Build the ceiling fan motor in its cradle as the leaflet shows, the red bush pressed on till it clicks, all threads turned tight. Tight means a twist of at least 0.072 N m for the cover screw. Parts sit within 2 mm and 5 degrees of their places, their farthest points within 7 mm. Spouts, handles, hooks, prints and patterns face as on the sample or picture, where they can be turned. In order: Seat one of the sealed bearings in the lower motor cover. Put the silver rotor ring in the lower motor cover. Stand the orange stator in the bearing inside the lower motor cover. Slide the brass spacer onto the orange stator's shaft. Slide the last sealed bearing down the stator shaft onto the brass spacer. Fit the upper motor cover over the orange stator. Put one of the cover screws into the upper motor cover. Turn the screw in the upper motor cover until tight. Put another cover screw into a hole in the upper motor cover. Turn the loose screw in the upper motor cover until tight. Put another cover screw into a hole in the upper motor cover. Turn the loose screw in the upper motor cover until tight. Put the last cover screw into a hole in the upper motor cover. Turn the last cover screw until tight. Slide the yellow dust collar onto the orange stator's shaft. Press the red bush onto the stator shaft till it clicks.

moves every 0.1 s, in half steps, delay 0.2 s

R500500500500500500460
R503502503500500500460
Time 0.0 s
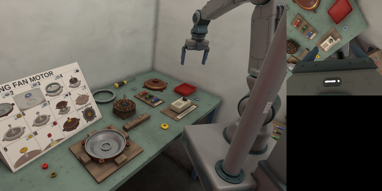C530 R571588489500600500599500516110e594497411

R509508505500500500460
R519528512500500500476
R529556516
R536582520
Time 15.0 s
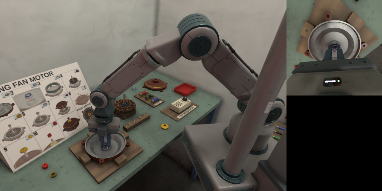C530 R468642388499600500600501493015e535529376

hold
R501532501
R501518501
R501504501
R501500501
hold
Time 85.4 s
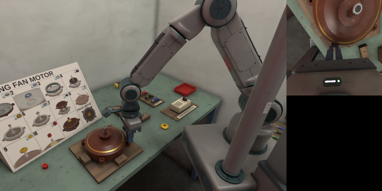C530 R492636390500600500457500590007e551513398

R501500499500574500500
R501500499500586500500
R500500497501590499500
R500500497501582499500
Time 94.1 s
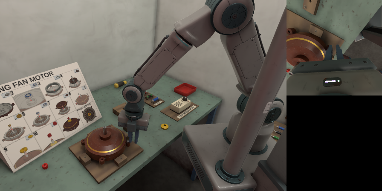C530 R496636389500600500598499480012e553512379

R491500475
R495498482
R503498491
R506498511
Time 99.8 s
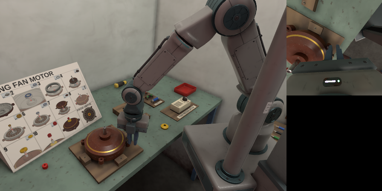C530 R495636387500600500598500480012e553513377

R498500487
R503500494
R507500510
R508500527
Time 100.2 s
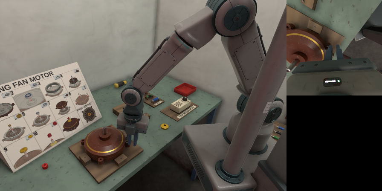C530 R495636385500600501598500480012e553513376

R505500524
hold
hold
hold
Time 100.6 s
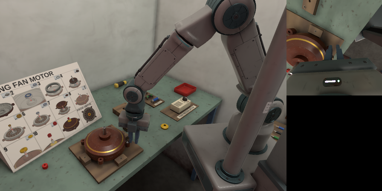C530 R496637389500600500598501481012e553512378

R500496492499466499503
R501496482499432499500
R502496486499402499500
R503498491499388501500
R497498500499380501500
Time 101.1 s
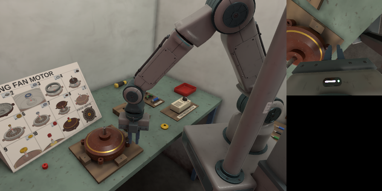C530 R497636387500600500599500511015e554511381

R493498502499378501500
R490500502500378500500e493504534
R487500502500380500500e491506533
R486502503500386500500e490508534
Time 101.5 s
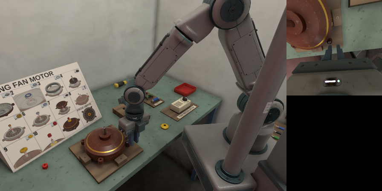C530 R496636387500600500558500581015e553511389

R486502509499396501500e490508537
R487502507497420500500
R489502506500446500500
R493502502500472500500
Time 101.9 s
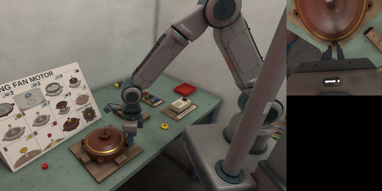C530 R493636388500600500485500599015e551513396

hold
hold
hold
R500500500500500500485
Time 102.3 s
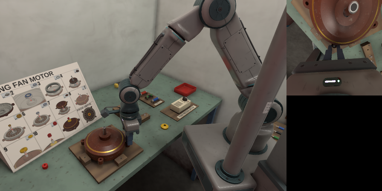C530 R492636388500600500467500595015e550513397

hold
hold
hold
R501498501500504500500
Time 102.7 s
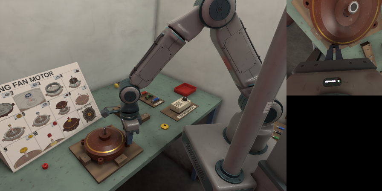C530 R492636388500600500467500595007e550513397

R500498500500516500500
R500500500500532500500
R501500499500550500500
R501500499501562499500
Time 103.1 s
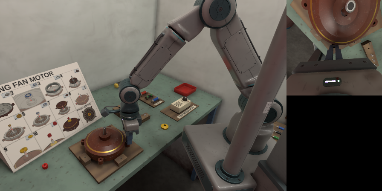C530 R492636388500600500478500597007e550513396

R501500499501566499500
R500500500500564500500
R500500500500550500500
R500500500500534500500
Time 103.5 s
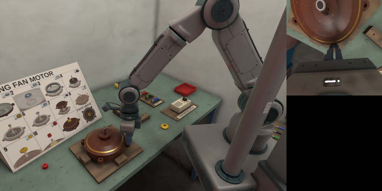C530 R492636388500600500521500598007e550513392

R500500500501518499500
hold
hold
R500500503500500500510
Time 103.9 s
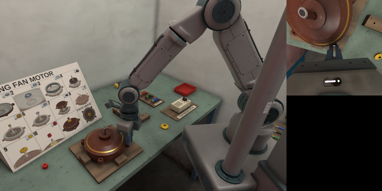C530 R492636387500600500536500593007e550513390

R500500503500500500507
hold
hold
R501496499
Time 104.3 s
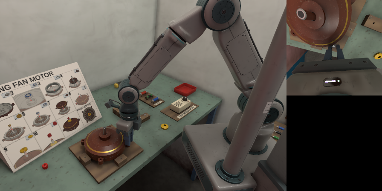C530 R492636388501600500537500593014e550513390

R501486499
R500472503
R501460525501494501500
R503458552500488500500
R505480585499478501500
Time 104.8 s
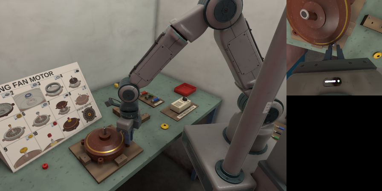C530 R492633388500600500536500593014e553511391

R506506605499470501500
R508526614500466500500
R508532614500466500500
R506532607501468501500
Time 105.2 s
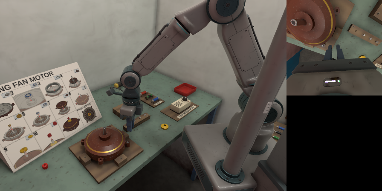C530 R493630406500600500520500598014e555511402

R507528597501472501500
R505520571500482500500e491516536
R503514547500492500500
R501506520
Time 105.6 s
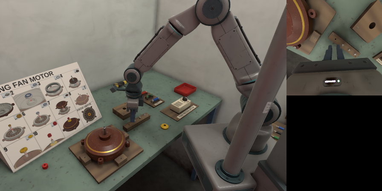C530 R494636427500600500499500600014e553515413

hold
R500498500
hold
R500502500500500500503
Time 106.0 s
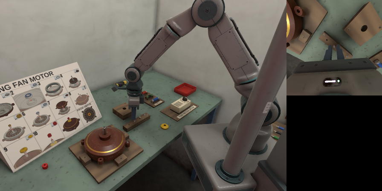C530 R494637431500600500497500600014e552515414

R500504500
R499508499
R499510499
R499510499
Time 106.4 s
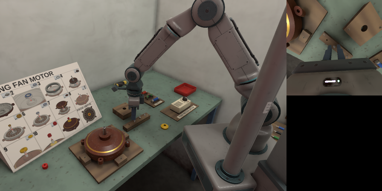C530 R494638431500600500497500600017e552516414

R500510500
R500510500
R500512500
R500510500
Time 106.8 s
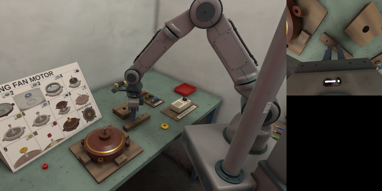C530 R494640431500600500497500600017e550517415

R500506500
hold
hold
R500500500500500500483
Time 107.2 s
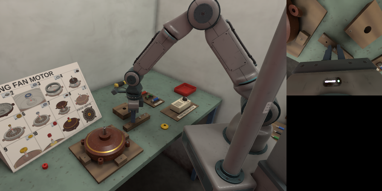C530 R494642431500600500497500600017e550518415

hold
hold
hold
R501498501
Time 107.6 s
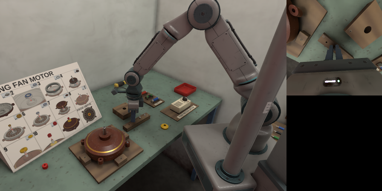C530 R494642431500600500497500600008e550518415

R501488501
R499474499
R487454488500496500500
R471442475500492500500
R452442458500486500500
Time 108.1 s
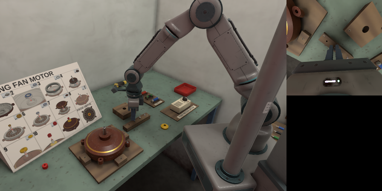C530 R493637430500600500496500600008e552516414

R436450443500482500500
R424462434500478500500
R420470433500478500500
R422478432500478500500
